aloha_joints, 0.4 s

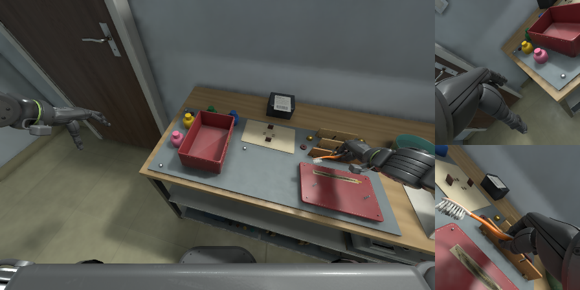R joints 63 101 -87 126 33 -35 64, 427 -422 853, 19 -4 -98, 98 -9 19, 0, tips 13 38 104, 21 41 105, 5 39 104, -8 37 47, -18 35 43. L joints -11 80 23 120 83 -68 7, 441 370 958, 0 0 -100, -94 34 0, 81, tips 13 10 103, 18 -89 104, 3 -90 105, -11 -90 102, -24 -88 86. Torso joints 646. Base. Head 0 52. Camera 127 0 1309, 62 0 -79, 0 -100 0
[-0.195, 1.401, 0.408, 2.094, 1.450, -1.194, 0.118, 1.00, 0.013, 0.010, 0.103, 0.018, -0.089, 0.104, 0.003, -0.090, 0.105, -0.011, -0.090, 0.102, -0.024, -0.088, 0.086, 1.107, 1.762, -1.521, 2.203, 0.582, -0.609, 1.110, 0.00, 0.013, 0.038, 0.104, 0.021, 0.041, 0.105, 0.005, 0.039, 0.104, -0.008, 0.037, 0.047, -0.018, 0.035, 0.043, 0.646, 0.000, 0.000, 0.000, -0.002, 0.907]

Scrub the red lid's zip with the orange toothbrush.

[-0.196, 1.399, 0.410, 2.095, 1.449, -1.196, 0.118, 1.00, 0.013, 0.010, 0.103, 0.018, -0.089, 0.104, 0.003, -0.090, 0.105, -0.011, -0.090, 0.102, -0.024, -0.088, 0.086, 1.116, 1.583, -1.465, 2.161, 0.621, -0.688, 1.053, 0.00, 0.015, 0.055, 0.096, 0.017, 0.031, 0.100, 0.004, 0.032, 0.100, -0.009, 0.037, 0.046, -0.018, 0.035, 0.043, 0.646, -0.004, -0.007, -0.074, -0.001, 0.907]
